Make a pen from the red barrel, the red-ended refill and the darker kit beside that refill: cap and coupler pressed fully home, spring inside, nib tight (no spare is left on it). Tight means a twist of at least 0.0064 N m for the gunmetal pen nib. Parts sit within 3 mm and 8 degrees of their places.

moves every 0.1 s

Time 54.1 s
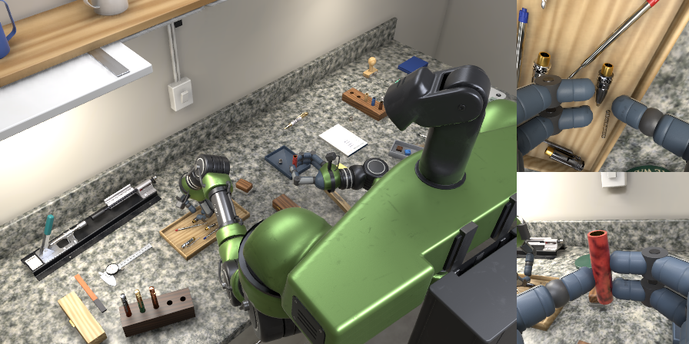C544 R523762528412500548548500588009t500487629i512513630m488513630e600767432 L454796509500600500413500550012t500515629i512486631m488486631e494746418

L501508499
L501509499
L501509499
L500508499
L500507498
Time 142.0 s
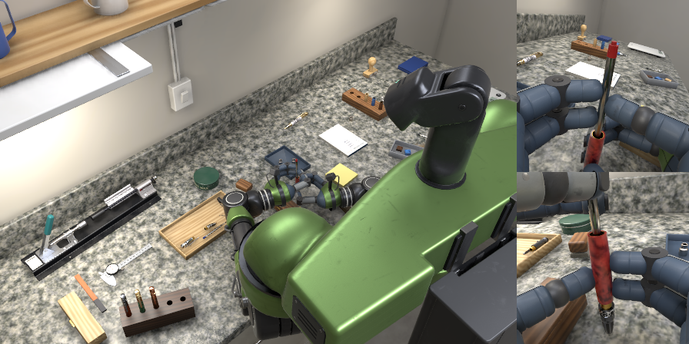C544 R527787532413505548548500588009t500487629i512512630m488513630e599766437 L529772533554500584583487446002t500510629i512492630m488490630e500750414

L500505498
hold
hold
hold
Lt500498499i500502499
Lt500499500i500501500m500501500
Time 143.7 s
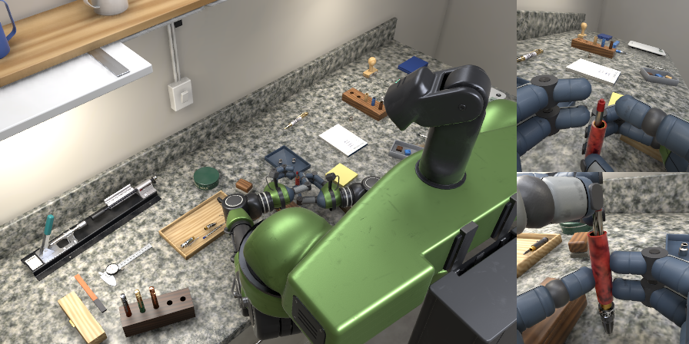C544 R527787532413505548548500588009t500487629i512512630m488513630e599766437 L528773532554501584583487446019t500519630i512483631m488483631e500751413

L481497482497499500500i500498500
L471495484492498500500
L463493489487496500500
L459493496481494501500
L458494501478493501500
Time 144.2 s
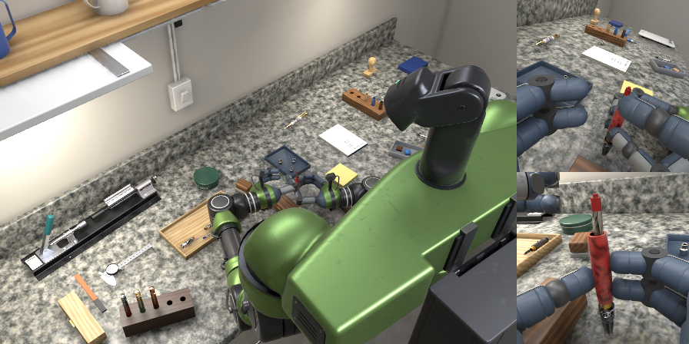C544 R526787532412505548548500588009t500487629i512512630m488513630e599766437 L518772528552511585585481451021t500520630i512482631m488482631e497754407

L460497505476492502500
L464501506476492502500
L469505507476491503500
L473508507476491503500
L475510507476490503500
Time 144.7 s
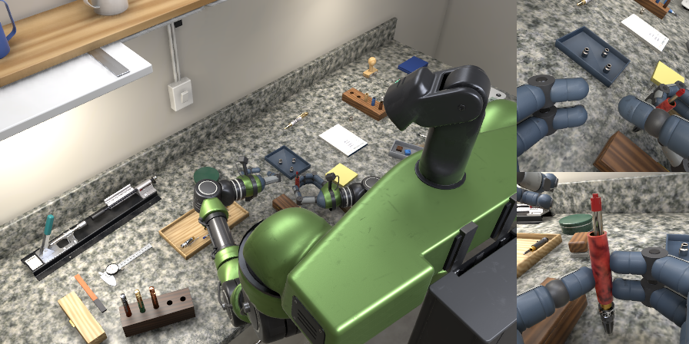C544 R526787532413505548548500588009t500487629i512512630m488513630e599766437 L503774531540542581591470470021t500520630i512481631m488482631e494752409

L475512506475490503500
L475512504476489503500
L475511503476489503500
L474509501476489502500
L474507500476489502500
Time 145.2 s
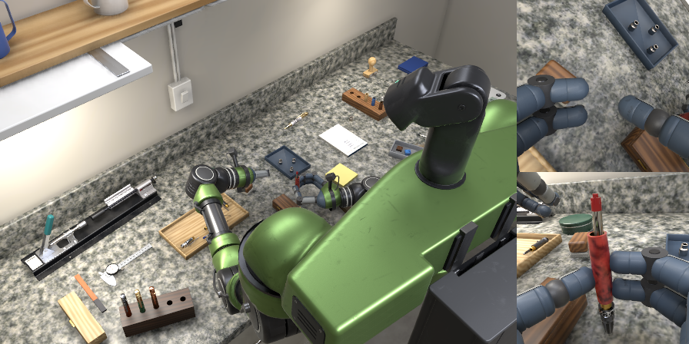C544 R526787532413505548548500588009t500487629i512512630m488513630e599766437 L493780533528568568594468493021t500520630i512481631m488482631e491748414

L474504499476489502500
L474503498476489503500
L475500498476489503500
L476500498476489503500
L478501497477489504500
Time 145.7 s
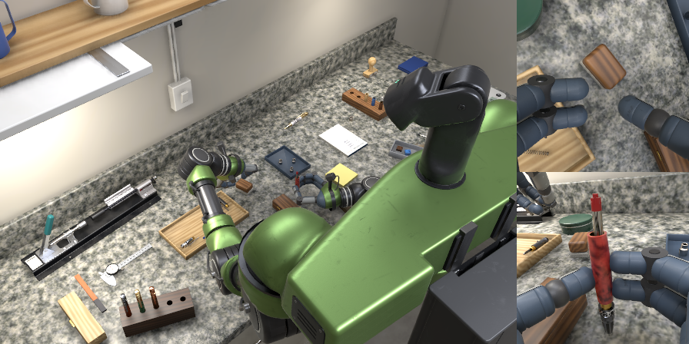C544 R526787532413505548548500588009t500487629i512512630m488513630e599766437 L483782532517587546595473517021t500520630i512481631m488482631e488741422

L480502496477488504500
L481505494477488504500
L482508492477487504500
L482513489478487505500
L483517487478487505500
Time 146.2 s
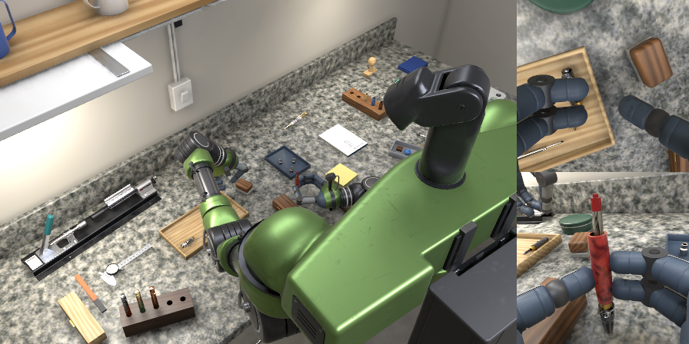C544 R526787532413505548548500588009t500487629i512512630m488513630e599766437 L475785530506598519591487539021t500520630i512481631m488482631e485732430

L484520485481488504500
L487522485483489504500
L490520488488492503500
L494516491
hold
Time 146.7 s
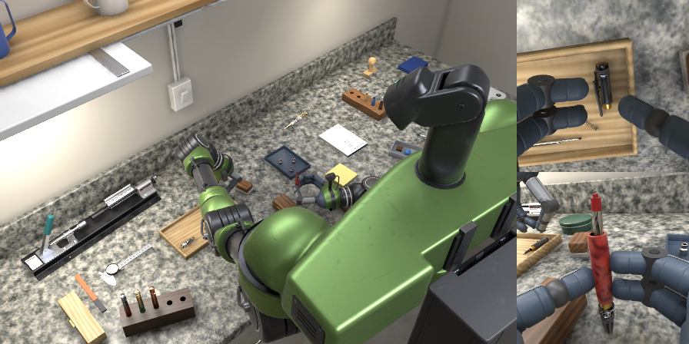C544 R526787532413505548548500588009t500487629i512512630m488513630e600766437 L471793525500600500586500550021t500520630i512481631m488482631e484724435

hold
Ri500497499 L500501498
hold
hold
hold
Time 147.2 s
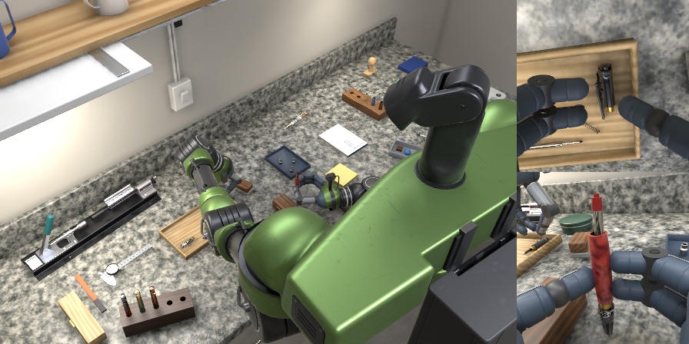C544 R527787532413505548548500588009t500487629i512513630m488513630e600766437 L470794525500600500586500551021t500520630i512481631m488482631e484724435

L500500498500496500500
L500502497500491500500
L500505496500485500500
L500507496500482500500
L501508496500484500500
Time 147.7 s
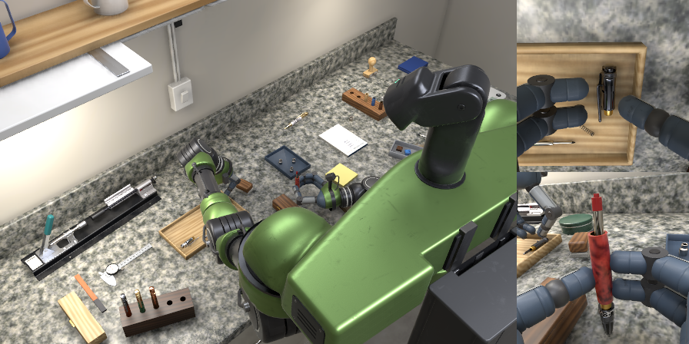C544 R526787532413505548548500588009t500487629i512513630m488513630e600766437 L470796524500600500578500563021t500520630i512481631m488482631e485728433

L500508497500489500500
L500508497
L499507497
L497505495
L496502494
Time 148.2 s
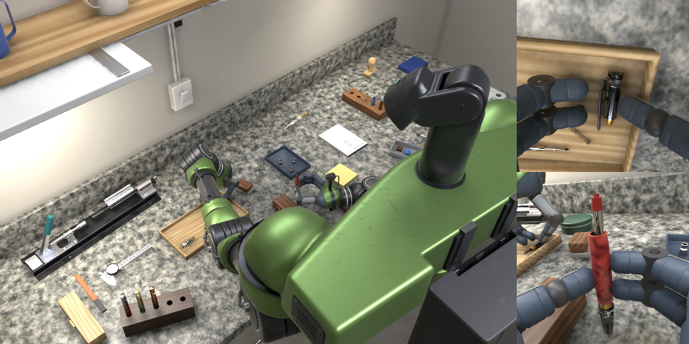C544 R526787532413505548548500588009t500487629i512513630m488513630e600766437 L470799524500600500573500568021t500520630i512481631m488482631e486731431

L495500493
L496499494
hold
L500499498
hold
hold
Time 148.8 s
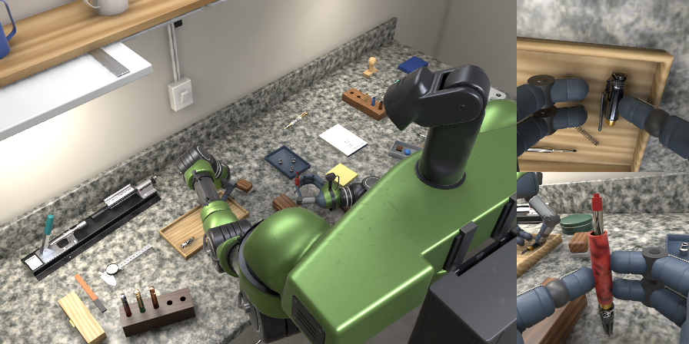C544 R526787532413505548548500588009t500487629i512513630m488513630e600766437 L469799523500600500573500568021t500520630i512481631m488482631e485732430

hold
hold
L499499498
L498499496
L497499495500501500500
L497500495
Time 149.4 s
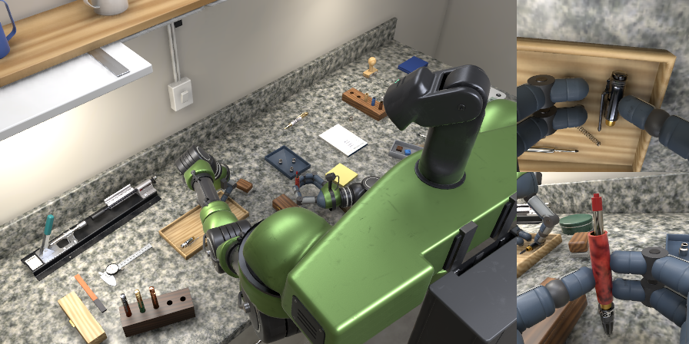C544 R526787532413505548548500588009t500487629i512513630m488513630e599766437 L468799522500600500573500568021t500520630i512481631m488482631e485732429

L497499496
hold
L501499499
L503500501
L504501502
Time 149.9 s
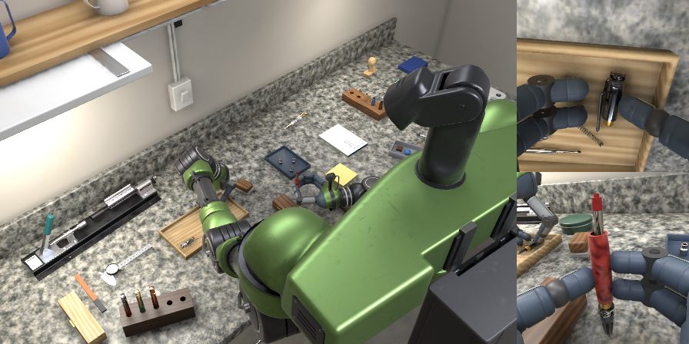C544 R526787532413505548548500588009t500487629i512513630m488513630e600766437 L468799522500600500574500568021t500520630i512481631m488482631e485732429

L504502502
L503504501
L502504500
L501503499
L500502498
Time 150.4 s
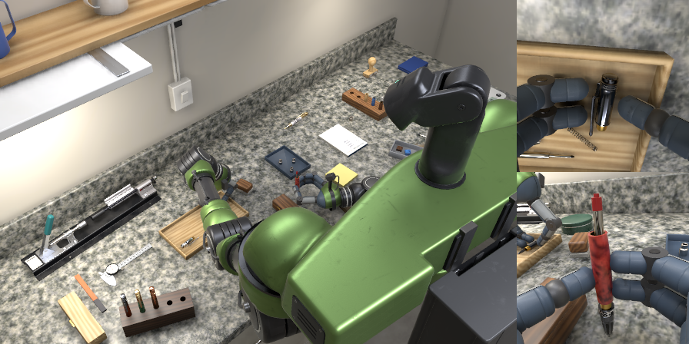C544 R527787532413505548548500588009t500487629i512513630m488513630e599766437 L469801523500600500574500568021t500520629i512481631m488482631e485731431

hold
hold
L500501498
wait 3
Lt500495500i500505500m500505500
hold
Li500505500m500505500
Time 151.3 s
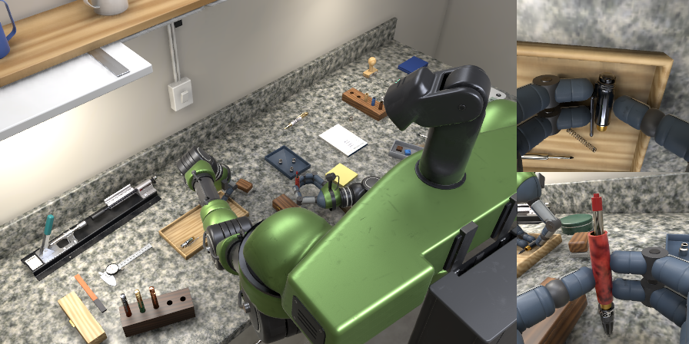C544 R527787532413505548548500588009t500487629i512513630m488513630e599766437 L469801523500600500574500568013t500516629i512485631m488485631e485731431

Lt500496501i500505500m500505500
Lt500501501i500501500m500501500
Lt500499499i500502499m500501499
Lt500497498i500502498m500502498
hold
Li500503498
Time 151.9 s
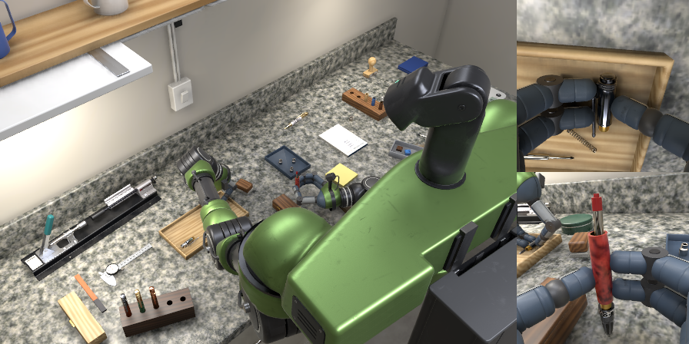C544 R527787532413505548548500588009t500487629i512513630m488513630e599766437 L469801523500600500574500568010t500514629i512487630m488487630e485731431

Lt500497499
hold
Lm500502500
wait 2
L500499498
L500498498
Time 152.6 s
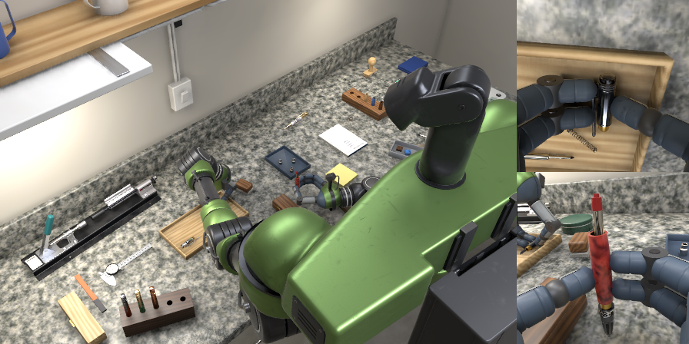C544 R527787532413505548548500588009t500487629i512513630m488513630e599766437 L469801523500600500574500568010t500514629i512487630m488487630e485731431

Rt500504498i500496497 L500496498
L500495498
L500494498
L501492498
L502491499
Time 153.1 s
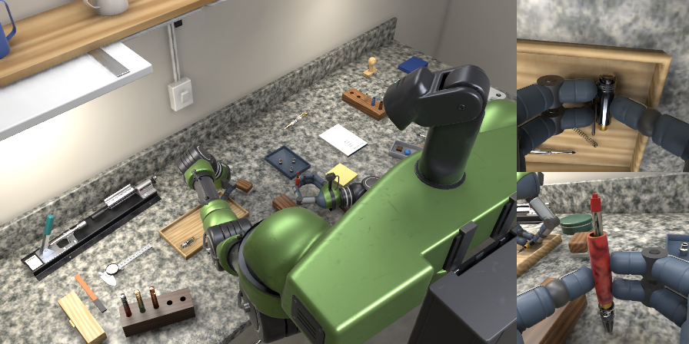C544 R526787532413505548548500588009t500487629i512512629m488513630e599766437 L469799523500600500574500568010t500514629i512487630m488487631e485731430

L503488500
L504488501
L506488502
L508491504500501500500i500502500
L511495505
